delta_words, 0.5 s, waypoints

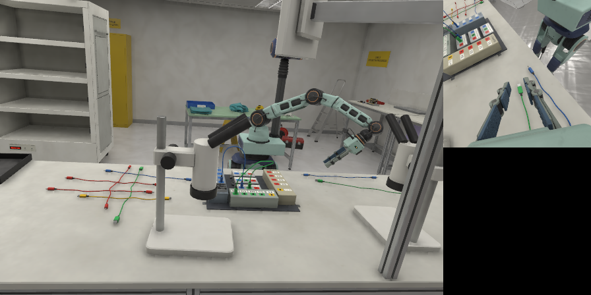R 606 488 1397, -66 74 12, 18 0 98, 36. Base. Camera 606, 2 31 95, 100 -8 0

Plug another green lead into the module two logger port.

R left 9 down 94 near 1 cw 1 B500500500
